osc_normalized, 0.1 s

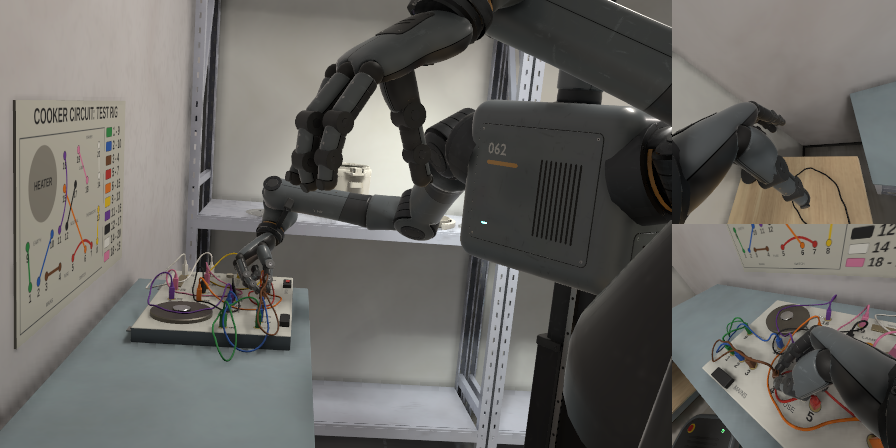R 210 -627 68, 1 70 -72, 96 -20 -18, 0, tips 17 36 124, 24 57 125, 6 45 63, -14 43 56. L 547 184 416, 0 0 -100, -100 0 0, 96, tips 17 13 122, 29 -106 123, 6 -107 125, -18 -107 121. Base. Camera 878 639 468, -55 -82 -17, -84 54 8

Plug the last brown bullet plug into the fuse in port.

[0.005, 0.021, 0.000, 0.000, 0.000, 0.000, 1.00, 0.000, 0.000, 0.000, 0.000, 0.000, 0.000, 0.000, 0.000, 0.000, 0.000, 0.000, 0.000, 0.000, 0.000, 0.000, 0.000, 0.000, 0.000, -1.00, 0.000, 0.000, 0.000, 0.000, 0.000, 0.000, 0.000, 0.000, 0.000, 0.000, 0.000, 0.000, 0.000, 0.000, 0.000]
